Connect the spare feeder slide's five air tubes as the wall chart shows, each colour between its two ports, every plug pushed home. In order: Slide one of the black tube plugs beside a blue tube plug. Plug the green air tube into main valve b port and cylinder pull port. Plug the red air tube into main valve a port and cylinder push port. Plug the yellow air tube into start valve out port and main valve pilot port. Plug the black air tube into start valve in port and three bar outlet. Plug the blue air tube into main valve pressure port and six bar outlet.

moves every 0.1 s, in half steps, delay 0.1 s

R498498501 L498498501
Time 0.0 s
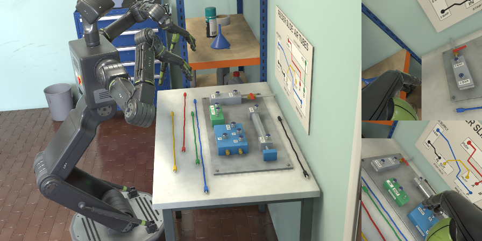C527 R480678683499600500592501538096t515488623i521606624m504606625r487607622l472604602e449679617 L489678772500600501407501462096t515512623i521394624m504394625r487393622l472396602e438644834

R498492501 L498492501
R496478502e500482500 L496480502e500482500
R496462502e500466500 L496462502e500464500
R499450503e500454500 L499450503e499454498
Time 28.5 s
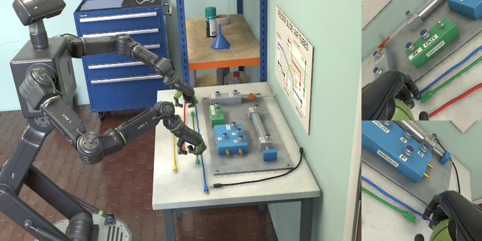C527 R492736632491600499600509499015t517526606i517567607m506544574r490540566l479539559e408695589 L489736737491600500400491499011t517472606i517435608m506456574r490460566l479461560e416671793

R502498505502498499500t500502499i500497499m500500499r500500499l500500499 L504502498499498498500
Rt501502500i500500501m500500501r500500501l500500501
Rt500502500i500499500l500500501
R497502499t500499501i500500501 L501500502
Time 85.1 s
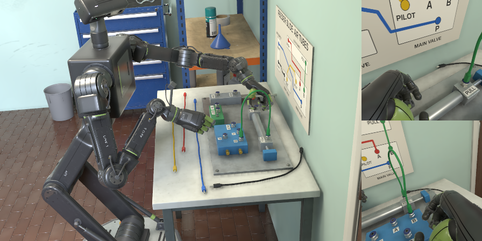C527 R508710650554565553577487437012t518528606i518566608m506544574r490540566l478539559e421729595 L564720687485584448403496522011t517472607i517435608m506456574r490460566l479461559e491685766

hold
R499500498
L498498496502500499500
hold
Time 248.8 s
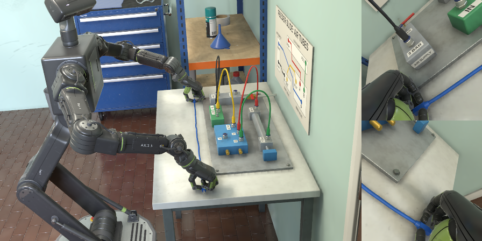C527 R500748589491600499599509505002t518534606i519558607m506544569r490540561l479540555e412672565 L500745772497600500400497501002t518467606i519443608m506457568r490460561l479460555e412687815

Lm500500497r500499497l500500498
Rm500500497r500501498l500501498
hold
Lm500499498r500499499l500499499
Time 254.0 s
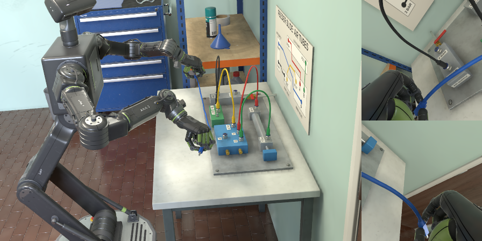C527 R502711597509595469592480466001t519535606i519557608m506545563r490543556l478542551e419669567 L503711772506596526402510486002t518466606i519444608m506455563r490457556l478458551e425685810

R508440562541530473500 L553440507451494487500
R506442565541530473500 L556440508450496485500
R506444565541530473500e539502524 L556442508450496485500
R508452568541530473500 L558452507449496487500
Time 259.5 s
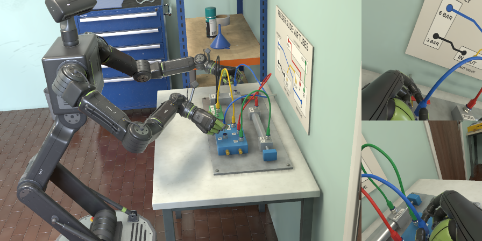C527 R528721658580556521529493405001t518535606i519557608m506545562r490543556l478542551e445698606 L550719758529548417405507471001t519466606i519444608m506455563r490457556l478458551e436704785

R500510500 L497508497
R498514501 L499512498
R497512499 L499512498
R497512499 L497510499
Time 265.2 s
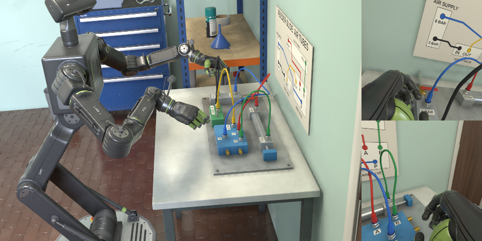C527 R504709647556579526568474431012t518528606i518566608m506544574r490540566l479539560e432688583 L528711770525561425403511476011t517472606i517435608m506457574r490460566l478460559e419703802

R461460476469460520500 L414464503520510502500
R462460477469460520500 L414464503520508502500
R462460477467460519500 L414462503520508502500
R460460478467460519500 L415464505520510502500
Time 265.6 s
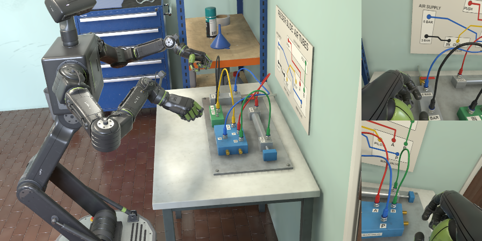C527 R495702642536591519588473461012t518528606i518566608m506544574r490540566l479539560e426675572 L509704771520572434402513484011t517472606i517435608m506457574r490460566l478460559e405696814

R460462478469460520500 L415464505520510502500
R460462478469460520500 L414464503521508504500
R460462478468460521500 L419466500520508502500
R460464478468462521500 L428468501519508503500
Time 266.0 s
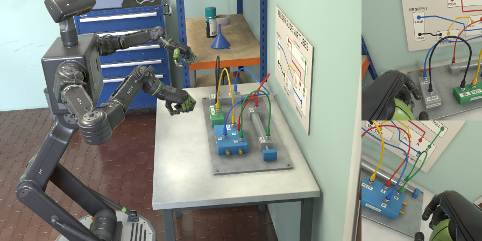C527 R486694637519598505598482495012t518528606i518566608m506544574r490540566l479539560e420665567 L491697773516583446401513491011t517472606i517435608m506457574r490460566l478460559e391682823

R463468481471466519500 L438474503516508502500
R469472485476470515500e493472494 L447478504513506501500
R475478487481476512500e497478499 L458482503512504501500
R481484491486484508500 L469484505507504501500
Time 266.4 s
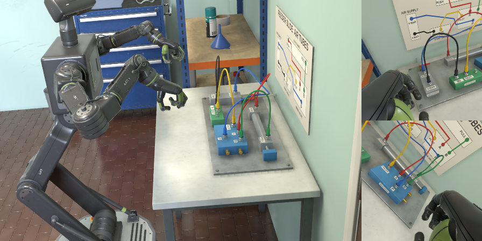C527 R478687632507599488598495521012t518528606i518566608m506544574r490540566l479539560e418659566 L478692774513588455401514497011t517472606i517435608m506457574r490460566l478460559e382682823

R489492496493492505500 L482492504503502501500
hold
R499498498
R499500498500500500500
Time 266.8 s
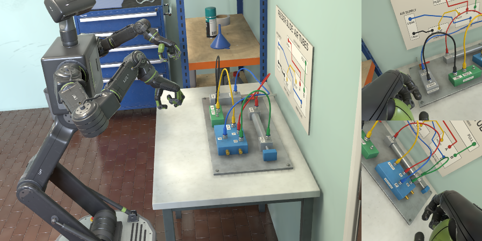C527 R476686631505599484596500527012t518528606i518566608m506544574r490540566l479539560e418657566 L475691775512589457401513499011t517472606i517435608m506457574r490460566l478460559e380684822

hold
hold
hold
R498500501
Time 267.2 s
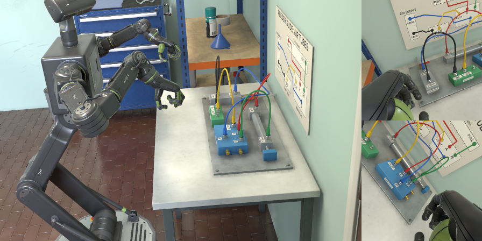C527 R476686631505599484596500527012t518528606i518566608m506544574r490540566l479539560e418658566 L475691775512589457401513499011t517472606i517435608m506457574r490460566l478460559e380684822

hold
hold
hold
hold
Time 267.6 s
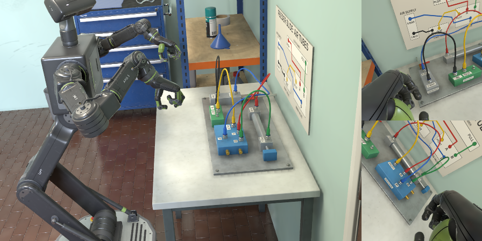C527 R476686631505599484596500527012t518528606i518566608m506544574r490540566l479539560e418658566 L475691775512589457401513499011t517472606i517435608m506457574r490460566l478460559e380684822

done
